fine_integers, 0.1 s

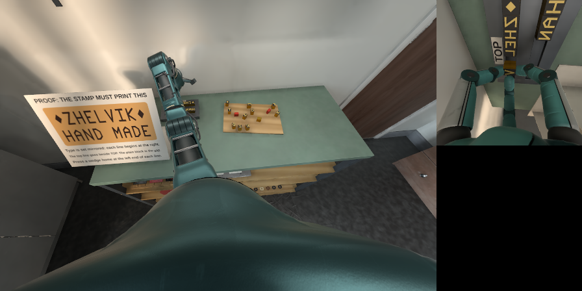R 706 156 71, 8 20 -98, -87 49 3, 13, tips 0 -18 152, 17 10 152, -5 3 146. Base. Camera 97 -7 599, 50 -5 -86, -11 -99 0
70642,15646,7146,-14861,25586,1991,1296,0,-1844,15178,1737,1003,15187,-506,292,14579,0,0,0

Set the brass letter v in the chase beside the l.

70649,15662,6837,-14829,25539,2092,0,0,-878,14780,421,251,14549,-525,338,14569,1,1,-1
